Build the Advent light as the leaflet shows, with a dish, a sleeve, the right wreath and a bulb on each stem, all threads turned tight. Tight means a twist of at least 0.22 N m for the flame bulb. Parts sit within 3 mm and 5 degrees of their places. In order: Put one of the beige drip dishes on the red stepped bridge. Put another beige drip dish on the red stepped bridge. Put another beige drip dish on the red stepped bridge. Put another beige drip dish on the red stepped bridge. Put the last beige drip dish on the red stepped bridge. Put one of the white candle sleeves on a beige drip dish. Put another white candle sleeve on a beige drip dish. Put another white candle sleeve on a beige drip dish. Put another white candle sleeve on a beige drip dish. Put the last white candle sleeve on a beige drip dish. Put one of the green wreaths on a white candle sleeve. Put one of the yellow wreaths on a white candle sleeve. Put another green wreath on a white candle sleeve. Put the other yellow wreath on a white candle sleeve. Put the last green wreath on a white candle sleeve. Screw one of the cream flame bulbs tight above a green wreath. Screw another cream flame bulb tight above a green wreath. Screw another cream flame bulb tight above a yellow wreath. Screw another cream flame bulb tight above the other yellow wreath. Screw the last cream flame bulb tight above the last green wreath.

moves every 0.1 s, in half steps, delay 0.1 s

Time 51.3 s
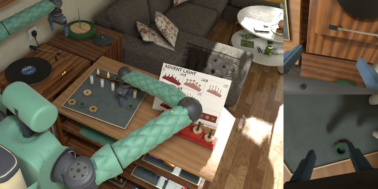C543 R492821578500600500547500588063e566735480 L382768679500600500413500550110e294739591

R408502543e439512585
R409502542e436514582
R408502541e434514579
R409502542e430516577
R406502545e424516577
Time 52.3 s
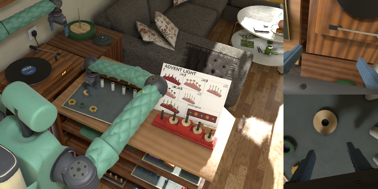C543 R441825603500600500547500588063e531738519 L382768679500600500413500550110e294739591

R463512516
R484506506
hold
hold
hold
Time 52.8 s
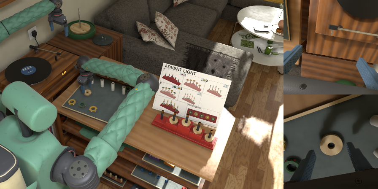C543 R432828608500600500547500588063e523740525 L382768679500600500413500550110e294739591

hold
hold
hold
R503496497
hold
hold
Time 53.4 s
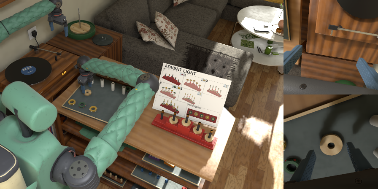C543 R432827608500600500547500588063e523740524 L382768679500600500413500550110e294739591

hold
R500516497e488516511
R502534499
R502536499
R502526496
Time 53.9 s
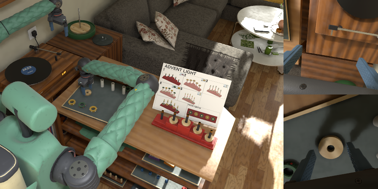C543 R432834608500600500547500588063e522743525 L382768679500600500413500550110e294739591

R502512496
hold
hold
R500496497500500500478
hold
hold
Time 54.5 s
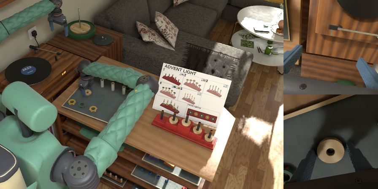C543 R432835608500600500547500588062e522744525 L382768679500600500413500550110e294739591

hold
hold
hold
R505476496
R513458491
R541456477
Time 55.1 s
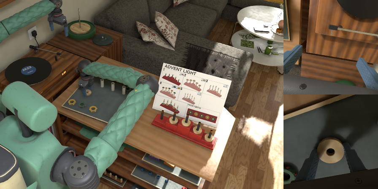C543 R433834608500600500547500588049e523743525 L382768679500600500413500550110e294739591

R571464462
R588470455
R592474454e566492448
R592474454e563490445
R590474454e560494445
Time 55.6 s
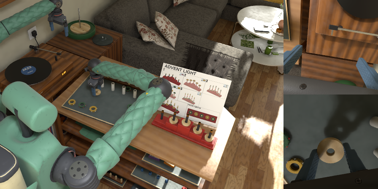C543 R451825598500600501547499588049e539737512 L382768679500600500413500550110e294739591

R593474451e562500440
R594474453e560500437
R594474453e555498436
R594474453e554498431
R593474451e550502433
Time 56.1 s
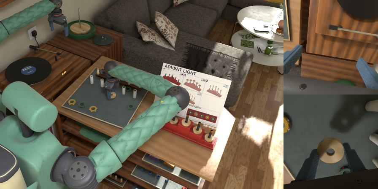C543 R479818585500600501547499588049e561733488 L382768679500600500413500550110e294739591

R591476452e546504434
R594474453e544502429
R594474453e542506429
R592474454e539508429
R592474454e535508430
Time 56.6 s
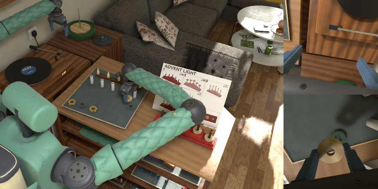C543 R505812572500600501547500588049e574732465 L382768679500600500413500550110e294739591

R592474454e532506430
R591474452e527508434
R591474452e524510434
R592476454e523514435
R592476454e520512438
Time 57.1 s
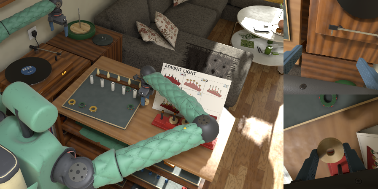C543 R527806561500600501547499589049e581733447 L382768679500600500413500550110e294739591

R592476454e515510442
R587482456e514514446
R578490459e512518453
R559502467e508516472
R540508479e504512489
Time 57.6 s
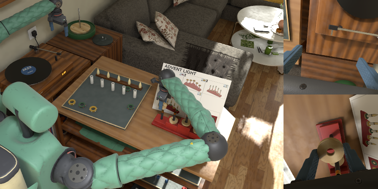C543 R553801549500600500547500588049e586736425 L382768679500600500413500550110e294739591

R518506490
R505500496
hold
hold
R491502502
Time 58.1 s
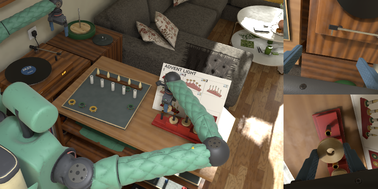C543 R557803547500600500547500588049e586737423 L382768679500600500413500550110e294739591

R482508507
R479512510
R479514510
R484516506
R490516501
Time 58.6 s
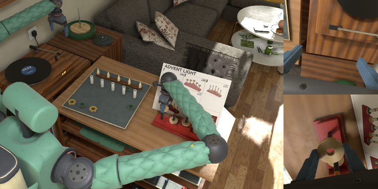C543 R552807550500600500547500588049e586738428 L382768679500600500413500550110e294739591

R496516498
R500516497
R500516497
R500518497
R500530497e500510516
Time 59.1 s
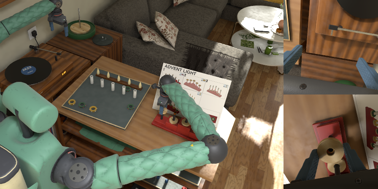C543 R551812550500600500547500588049e586740429 L382768679500600500413500550110e294739591

R500544497e500512518
R500552497
R502552499
R502542499
R500532497
